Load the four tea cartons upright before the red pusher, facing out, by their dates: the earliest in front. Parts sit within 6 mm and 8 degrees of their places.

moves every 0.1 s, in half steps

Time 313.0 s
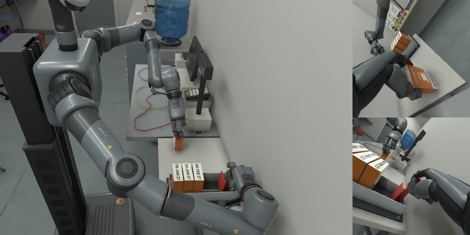C536 R559665382502590543507457590000t535578594i530610620m506540565r487538560e477625352 L514665456526596502492500600072t517496624i528407624m506406624r487458556e468592558

Ri501500500 L502412496
Ri501500500 L510396479
Ri501500501 L519390457
Ri501500500 L531406430e533452438
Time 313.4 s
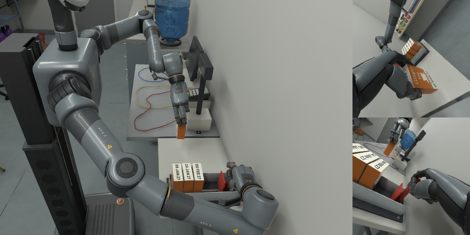C536 R559664382502590543507457590000t535578594i529610621m506540565r487538560e477625352 L515647453527596502492500600072t517496624i528407624m506406624r487458556e468581555

Ri501500500 L541428407e547464415
Ri501502499 L544460397e549484405
Ri501501500 L546482395e548500397
Ri501500500 L546496395e540508397
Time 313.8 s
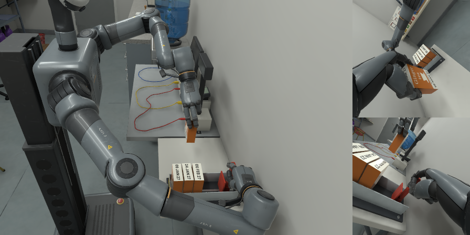C536 R559665382502590543507457590000t535578594i530611620m506540565r487538560e477625352 L524633430526597502492500600072t517496624i528407624m506406624r487458556e478576535

Ri501500500 L546500397e534516392
Ri501500500 L544502397e524518390
Ri501500500 L546502397e515518387
Ri501500500 L543506403
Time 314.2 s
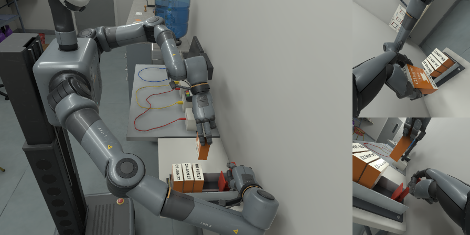C536 R559665382502590543507457590000t535578594i530611621m506540565r487538560e477625352 L533633410525597502492500600072t517496624i528407624m506406624r487458556e484579511

Ri501500500 L539514415
Ri501500500 L526532444
Ri501500500 L516548469
Ri501500500 L511560491
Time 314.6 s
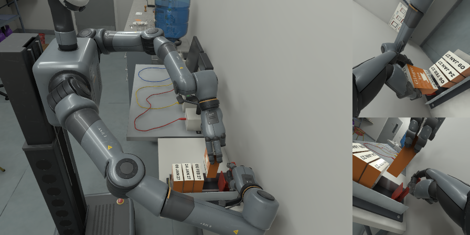C536 R559665382502590543507457590000t535578594i530611620m506540565r487538560e477625352 L539639394526597502492500600072t517496624i528407624m506406624r487458556e484586495

Ri501500500 L504562500500500500500e501522492
Ri501500500 L502550502e500518496
Ri501500500 L502532500e500514498
Ri501500499 L502516500
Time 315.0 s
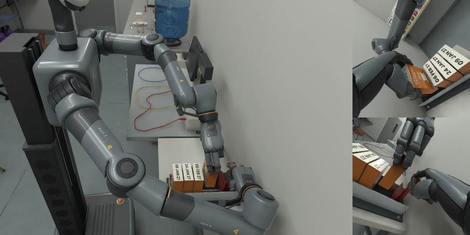C536 R559665382502590543507457590000t535578594i530611621m506540565r487538560e477625352 L540649393525597502492500600072t517496624i528407624m506406624r487458556e484591493

Ri501500499
Ri501499500 L500500502
Ri501499500
Ri501498501
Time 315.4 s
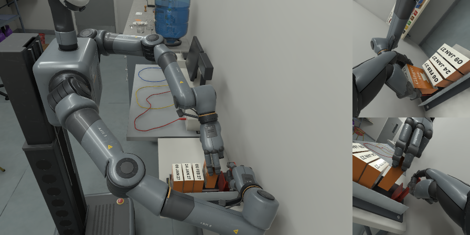C536 R559665382502590543507457590000t535578594i530611620m506540565r487538560e477625352 L540650394526597502492500600072t517496624i528407624m506406624r487458556e484591493

Ri501498501 L500504500498500498500
Ri501498501 L498512500498498496500
Ri501499500 L494524502
Ri501499500 L492532501500500498500
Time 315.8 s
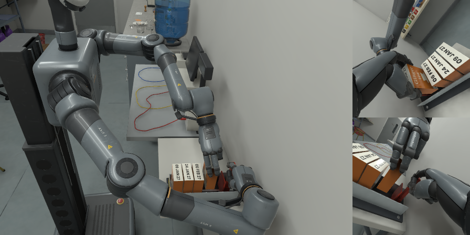C536 R559665382502590543507457590000t535578594i529610621m506540565r487538560e477625352 L540652394527596502491501600072t517496624i528407624m506406624r487458556e484592494

Ri501499500 L492540499
Ri501498501 L492542497
Ri501500501 L496542500
Ri501500501 L500538500
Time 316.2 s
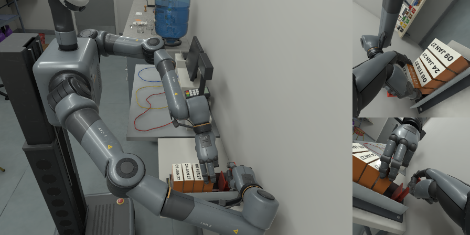C536 R559665382502590543507457590000t535578594i529609621m506540565r487538560e477625352 L538662393528596502492500600072t517496624i528407624m506406624r487458556e484596494

Ri501500500 L500528500t502490500r500499500
Ri501499500 L500518500
Ri501499500 L502510502
Ri501500500 L500504502
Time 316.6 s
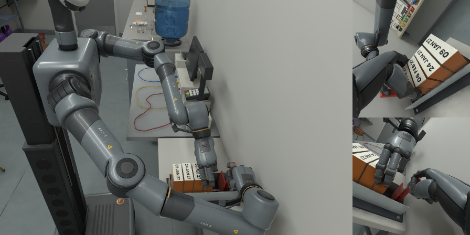C536 R559665382502590543507457590000t535578594i529610621m506540565r487538560e477625352 L538666393528596502492500600072t518496623i528407624m506407625r486457556e484598494

Ri501500500
Ri501500500
Ri501500500 Lt500492500i500505500m500504500
Ri501500500 L502500500t500497500i500502500m500501500
Ri501500500 Lt500501500i500499500m500499500
Ri501500500 L502498500
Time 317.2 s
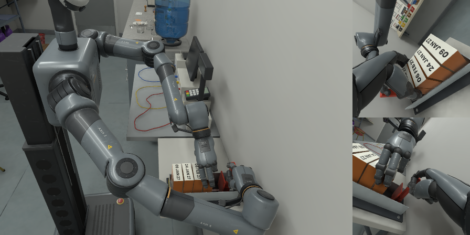C536 R559665382502590543507457590000t535578594i529610621m506540565r487538560e477625352 L538666393528596502492500600074t517497623i528406624m506406624r486457556e484598494

Ri501500500 L500496500t500501500i500498500m500498500
Ri501500500 L500484500t500502500i500498500m500497500e502484502
Ri501500500 L502470500t500506500i500495500m500495500r500500501e500478504
Ri501500500 L502446502t500511500i501491500m500490500r500501505e502470506
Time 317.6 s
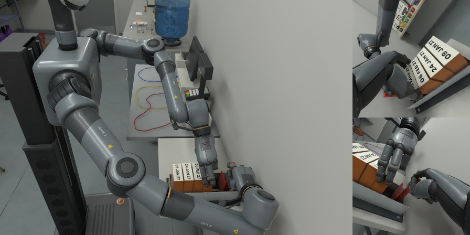C536 R559665382502590543507457590000t535578594i529610621m506540565r487538560e477624352 L538663393528596502491501600081t517501623i528403624m506402625r486457557e484596494

Ri501500500 L500426502t500513498i501491499m500491500r500503507e499462514
R496498500i501500500 L495410508t500508498m500494500r500502507e501454518
R490498499i501500500 L491406517r500501505e500448528
R480498498i501500500 L475420540t500501500r500500503
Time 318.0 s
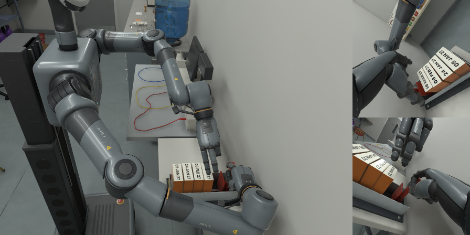C536 R559665382502590543507457590000t535578594i529610621m506540565r487538560e475625351 L537647394528596502492501600096t517512622i529396624m506393625r487460564e484586498

R470498498i501500500 L461436563
R464498499i501500500 L452464579r500500501
R462498499i501500500 L448486584e489468597
R462498497502502500500i501500500 L448500584e483474593
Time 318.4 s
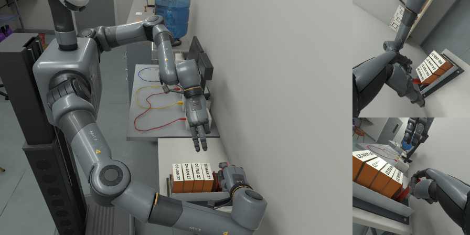C536 R551664381502590543507457590000t535578594i529610621m506540565r487538560e467624345 L527635410529596502492501600096t517513622i529396624m506393625r487460566e483577518

R462500497i501501500 L450502578e480482585
R466500497i501501500 L461504561e481490565
R472496498i501500500 L475504540
R482490497i501500500 L489504519
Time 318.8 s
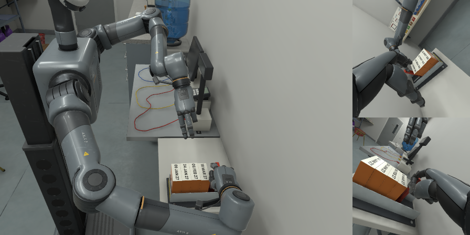C536 R544664381502590543507457590000t535578594i530610621m506540565r487538560e460623340 L518635424529596501492501600096t517513622i529396624m506393625r487460567e479574532

R490482495
R491456481 L500502500
R485430461
R477420438
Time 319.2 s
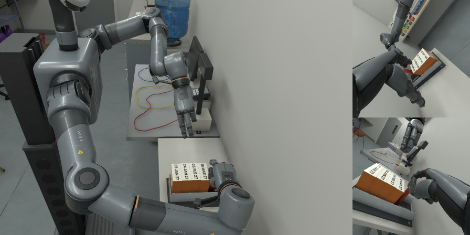C536 R542655376502590543508457590000t535578594i530611621m506540565r487538560e457618337 L518636424528596502492500600096t517513622i529396624m506393625r487460567e479574533

R472426426
R477452436
R485478457
R494494479
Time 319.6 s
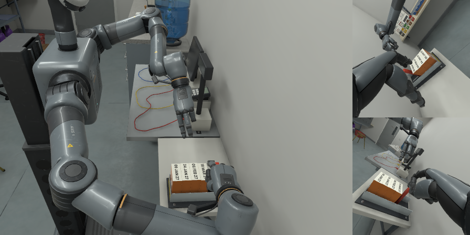C536 R537644363503590543508457590000t535578594i530611621m506540565r487538560e453611334 L518636424528596502492500600096t517513622i529396624m506393625r487460567e479574532

hold
R500500502
hold
hold
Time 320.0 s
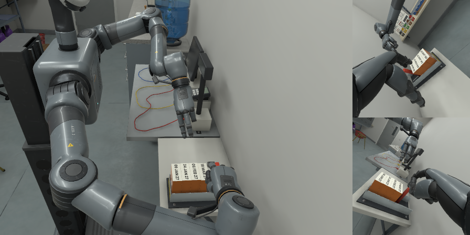C536 R537644362502590543508457590000t535578594i530611621m506540565r487538560e453611334 L518636424528596502492500600096t517513622i529396624m506393625r487460567e479574532

hold
hold
hold
hold
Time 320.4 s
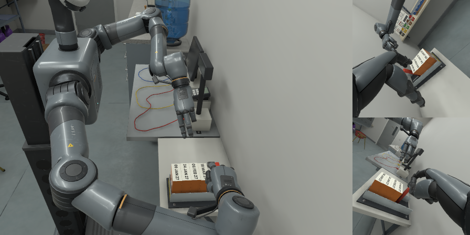C536 R537644362502590543508457590000t535578594i530611621m506540565r487538560e453611334 L518636424528596502492500600096t517513622i529396624m506393625r487460567e479574532

hold
hold
hold
hold
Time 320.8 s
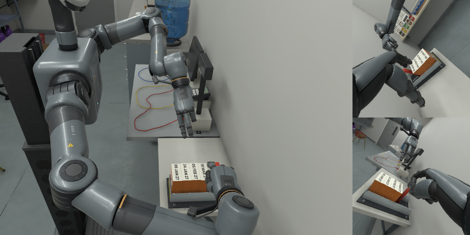C536 R537644362502590543508457590000t535578594i530611621m506540565r487538560e453611334 L518636424528596502492500600096t517513622i529396624m506393625r487460567e479574532

done
